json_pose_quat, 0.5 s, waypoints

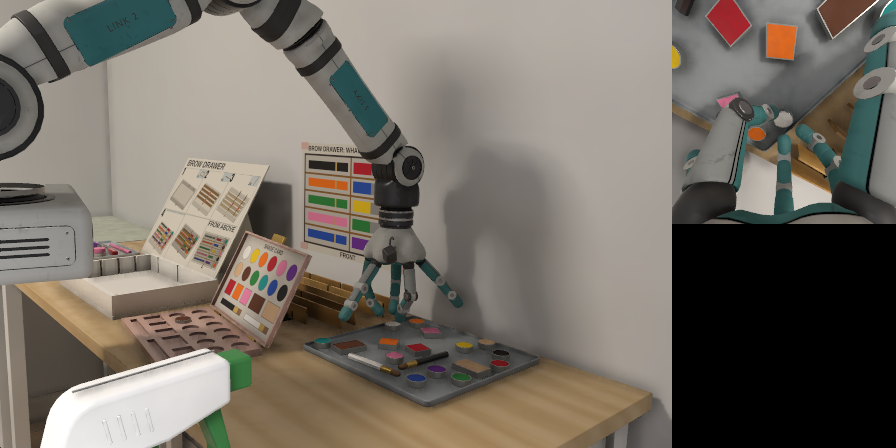R 664 75 39, -1 0 -100, 1 100 0, 31, tips 0 -24 146, 113 -37 129, 14 19 146, -13 19 147, -111 -38 130. Base. Camera 111 -809 347, 44 89 -15, 90 -44 2
{"arm": {"position": [0.664, 0.075, 0.039], "rotation": [0.003, -0.006, -1.000, 0.000], "gripper": 0.031, "thumb": [0.000, -0.024, 0.146], "index": [0.113, -0.037, 0.129], "middle": [0.014, 0.019, 0.146], "ring": [-0.013, 0.019, 0.147], "little": [-0.111, -0.038, 0.130]}, "base": [0.000, 0.000, 0.000]}

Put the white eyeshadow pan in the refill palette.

{"arm": {"position": [0.667, 0.078, 0.038], "rotation": [-0.001, -0.005, -1.000, -0.002], "thumb": [0.000, -0.024, 0.147], "middle": [0.014, 0.019, 0.147], "little": [-0.114, -0.037, 0.129]}}
